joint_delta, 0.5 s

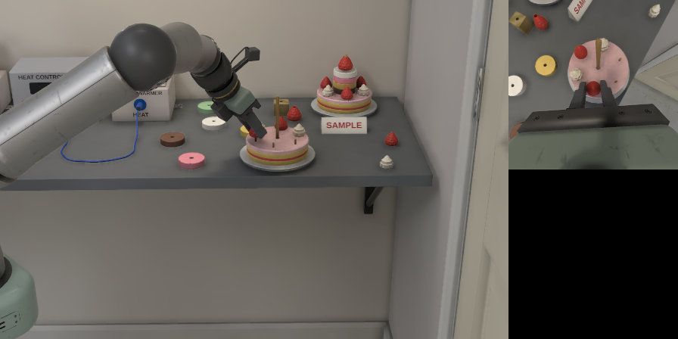R joints 45 56 71 98 90 -52 68, 698 -24 74, 55 -10 -83, -18 -98 0, 26. Torso joints 411. Camera -398 -1152 733, 63 65 -43, 72 -70 -1

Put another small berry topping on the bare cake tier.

R498512495507479502515499
